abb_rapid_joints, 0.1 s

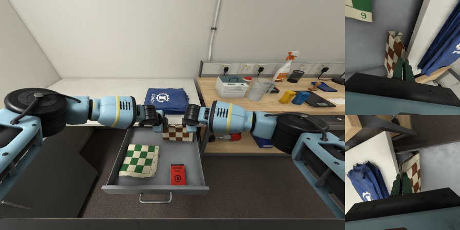R joints 94 21 -97 84 51 -70 -17, 603 -99 913, 50 -6 -87, -87 -1 -50, 4. L joints 108 18 -120 82 68 -35 -12, 608 43 909, 47 -29 -83, 87 0 50, 5. Torso joints 485. Base. Head 0 42. Camera 139 0 1415, 74 0 -67, 0 -100 0
T_ROB_R: MoveAbsJ [94.1,21.1,-97.2,84.1,50.5,-70.5,-16.8], vmax, fine, tool0;
T_ROB_R: g_MoveTo 4.0;
T_ROB_L: MoveAbsJ [107.8,17.7,-120.4,82.3,67.5,-35.0,-11.9], vmax, fine, tool0;
T_ROB_L: g_MoveTo 4.6;
Set_torso [485.3];
Set_base [0.0,0.0,0.0];
Set_head [0.0,41.9];

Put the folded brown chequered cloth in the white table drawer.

T_ROB_R: MoveAbsJ [93.5,22.1,-98.6,87.5,48.3,-70.7,-13.5], vmax, fine, tool0;
T_ROB_R: g_MoveTo 3.1;
T_ROB_L: MoveAbsJ [107.1,18.7,-120.7,86.0,60.9,-35.7,-5.7], vmax, fine, tool0;
T_ROB_L: g_MoveTo 3.8;
Set_base [0.1,0.1,0.0];
Set_head [-0.1,41.9];
